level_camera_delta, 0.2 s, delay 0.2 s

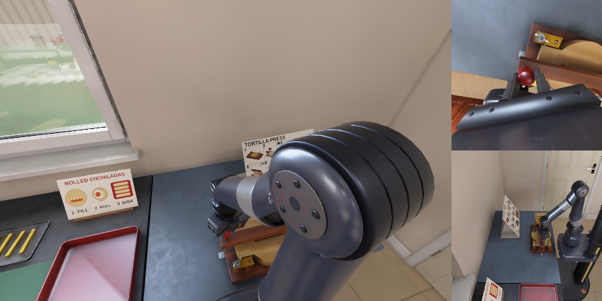R 1 596 310, 1 100 0, 71 -1 71, 32. Base. Camera 1566, 0 61 79, 100 0 0

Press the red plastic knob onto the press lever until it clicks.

R501502498499500501491 B500500500
